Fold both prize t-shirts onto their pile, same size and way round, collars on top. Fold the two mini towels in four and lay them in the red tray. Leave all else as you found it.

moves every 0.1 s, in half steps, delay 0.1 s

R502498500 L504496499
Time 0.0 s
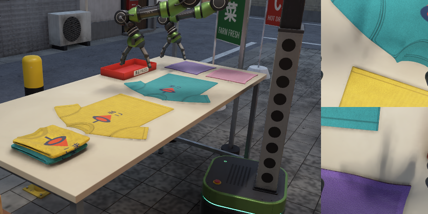C520 R529622814500600500406500533127t500425646i512574647m488574647e592536804 L477610707500600500594500467126t500575645i512426647m488426647e541524700

B500501500
B501505499
B501511498
B502517497
R501498496 L501500496 B503522496
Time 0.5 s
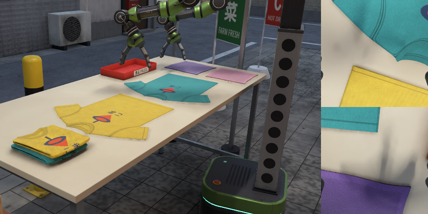C520 R528622813500600500406500533127t500425646i512574647m488574647e591536802 L477609707500600500594500467126t500575645i512426647m488426647e540524698

B504527495
B504532494
B504537493
B505541492
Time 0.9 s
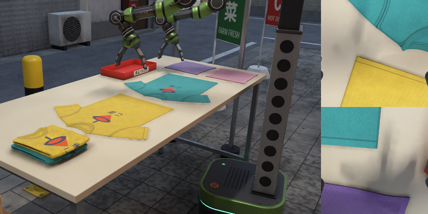C520 R524622803500600500406500535127t500425646i512574647m488574647e586536790 L470610698500600500594500465126t500575645i512426647m488426647e533524687

B506546491
B507550491
R501498498 B507554490
B507557489
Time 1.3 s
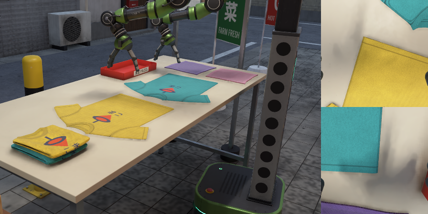C520 R518622791500600500407500537127t500425646i512574647m488574647e580536778 L462609687500600500593500463126t500575645i512426647m488426647e525524676

B508560489
B508563488
B508566488
B508568487
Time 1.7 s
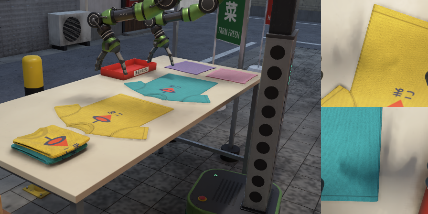C520 R508622773500600500408500540127t500425646i512574647m488574647e570536758 L449610670500600500592500460126t500575645i512426647m488426647e512524658

B509569487
B510570487
B510572487
B510572487
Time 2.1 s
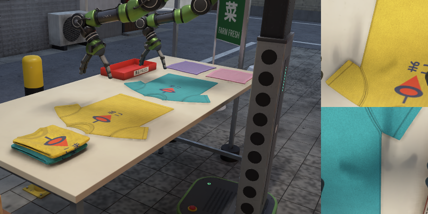C520 R495622750500600500410500544127t500425646i512574647m488574647e555536729 L432610650500600500590500456126t500575645i512426647m488426647e492524632

B509572486
B509571486
B509570487
B509569487
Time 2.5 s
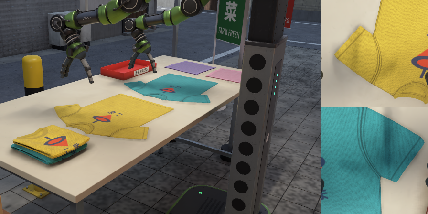C520 R484622731500600500412500547127t500425646i512574647m488574647e545536712 L417610634500600500588500453126t500575645i512426647m488426647e479524617

B509567488
B509565488
B508562488
B508560488
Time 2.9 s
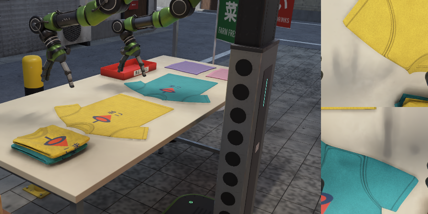C520 R469622710500600500414500550127t500425646i512574647m488574647e528536686 L398610615500600500586500450126t500575645i512426647m488426647e458524594

B507557489
B507553491
B506548491
B506544492
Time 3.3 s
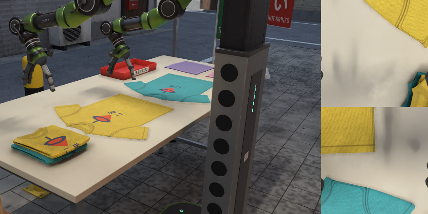C520 R459622696500600500415500553127t500425646i512574647m488574647e519536673 L386610603500600500585500447126t500575645i512426647m488426647e447524582

B505540492
B504536493
B503531494
B503525496
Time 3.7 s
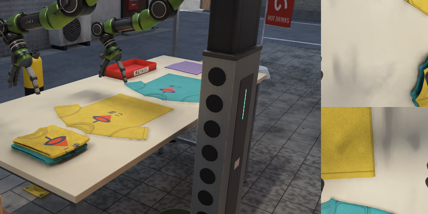C520 R451622685500600500416500555127t500425646i512574647m488574647e510536660 L375610594501600500584500445126t500575645i512426647m488426647e436524571

B503520497
B502514497
B501509498
hold
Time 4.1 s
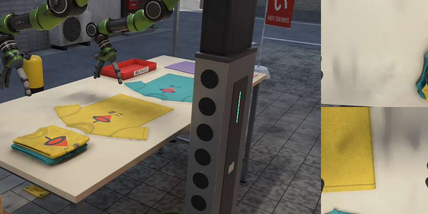C520 R446622679500600500417500556127t500425646i512574647m488574647e505536653 L369610588501600500583500444126t500575645i512426647m488426647e430524565

hold
hold
hold
hold
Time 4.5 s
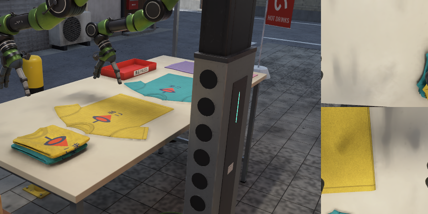C520 R446622679500600500417500556127t500425646i512574647m488574647e504536653 L370610589500600500583500444126t500575645i512426647m488426647e429524565

hold
L501504496501492504500
L503508493502486510500
L504512491503478514500
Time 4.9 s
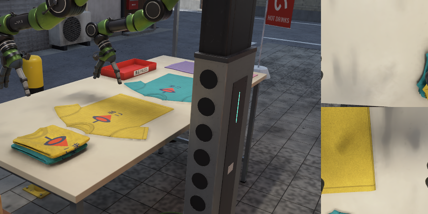C520 R446622679500600500417500556127t500425646i512574647m488574647e504536653 L369610588499600500584500446126t500575645i512426647m488426647e430525564

L504512489502474518500
L505510486504472518500
L507510486504470518500
L508508484504468518500
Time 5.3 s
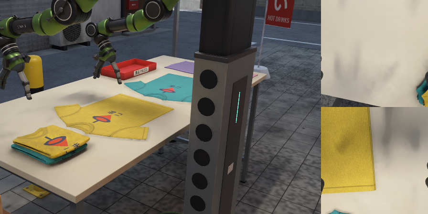C520 R446622679500600500417500556127t500425646i512574647m488574647e504536653 L369612587491600501590508457126t500575645i512426647m488426647e435530561

L512506483505464519500
L518504479507462519500
L524500478508462519500
L527494475508462517500
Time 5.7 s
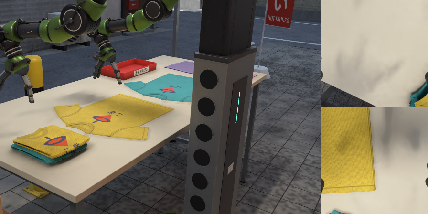C520 R446622679500600500417500556127t500425646i512574647m488574647e504536653 L371614583479598501596521479126t500575645i512426647m488426647e447540555

L531490474508460517500
L537486473508458515500
L543482473510458514500
L547476473511458512500
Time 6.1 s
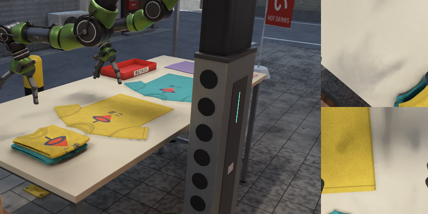C520 R446622679500600500417500556127t500425646i512574647m488574647e504536653 L375612580471596499596529500126t500575645i512426647m488426647e455545551

L551472474511460512500
L554468475512460509500
L558464476512462509500
L558462476512462507500
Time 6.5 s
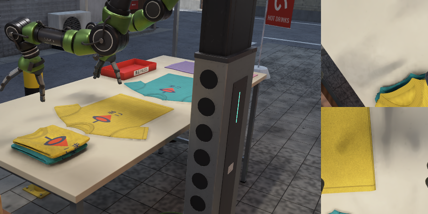C520 R446622679500600500417500556127t500425646i512574647m488574647e504536653 L382608575465593498590535525126t500575645i512426647m488426647e469550545

L560460476512464505500
L559460478512468505500
L559458482511470504500
L558458484511472504500
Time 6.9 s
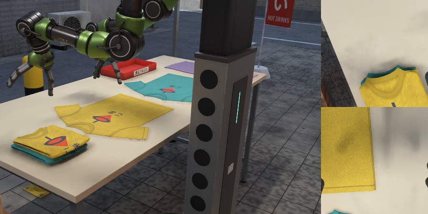C520 R446622679500600500417500556127t500425646i512574647m488574647e504536653 L392602571462592496581536546126t500575645i512426647m488426647e482553541

L556460485511472502500
L552462486511476502500
L548464487511478502500
L533474492
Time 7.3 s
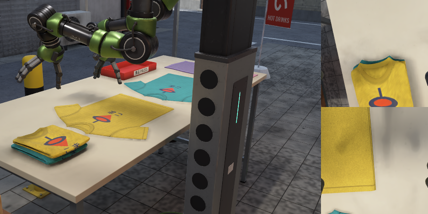C520 R446622679500600500417500556127t500425646i512574647m488574647e504536653 L401595569461592496572533561126t500575645i512426647m488426647e493553537

hold
L506496499
hold
hold
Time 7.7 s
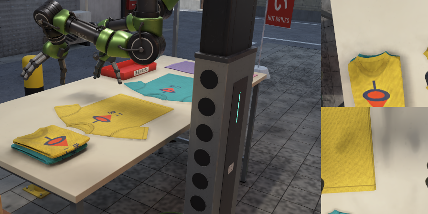C520 R446622679500600500417500556127t500425646i512574647m488574647e504536653 L405592568461592496568532566126t500575645i512426647m488426647e497553536

hold
hold
L504498499
L504498499
L504498499
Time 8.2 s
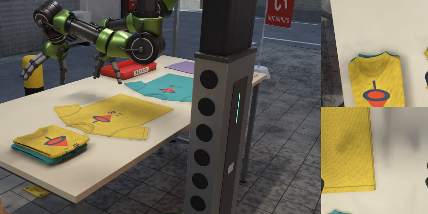C520 R446622679500600500417500556127t500425646i512574647m488574647e504536653 L405592568461592496568532566126t500575645i512426647m488426647e497553536

hold
hold
R510498500510510506500t500502501i500498501m500498501 L508502500500494500500t500497501i500502501m500502501
R519500502519520512500t500507503i500495502m500495502 L515506503500486498500t500493503i500506502m500506502
R527500500526528512500t500503501i500498501m500498501 L519510504500482498500t500497501i500503501m500503501
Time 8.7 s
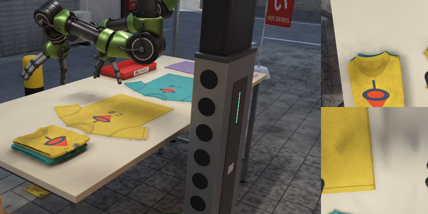C520 R447622679498600504420496559127t500427647i512572647m488572647e508539651 L406592568461592495566532568126t500573646i512428647m488428647e498553536

R529498501525530509500t500509503i500493502m500493502 L521510503498480499500t500491503i500507502m500507502
R529498501522532505500t500500498i500498499m500498499 L521510503498480499500t500500499i500499499m500499499
R529500501519532504500t500500498 L520512506500478498500t500496501i500503501m500503501
R527502502517534504500t500498497i500500498m500500498 L520512506500478498500t500504497i500499498m500499498
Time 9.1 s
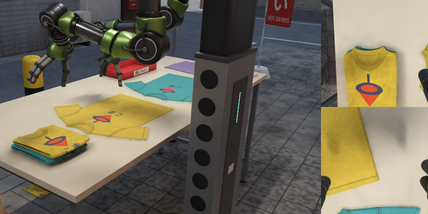C520 R451622680496598517430485570118t500432647i512567648m488567648e516544647 L409594568463592490559532574119t500568648i512431648m488431648e500553535

R529500499517534504500t500501500i500500499m500500499 L520512506500478498500t500500498i500501499m500501499
R531500499517536504500t500510503i500493502m500493502 L521512503500478498500i500501498m500501498
R533500499517536504500t500503500i500498500m500498500 L523512503500478500500t500497499i500503499m500503499
R534500498517538504500t500505501i500496501m500496501 L523512503500478500500t500496500i500504500m500504500
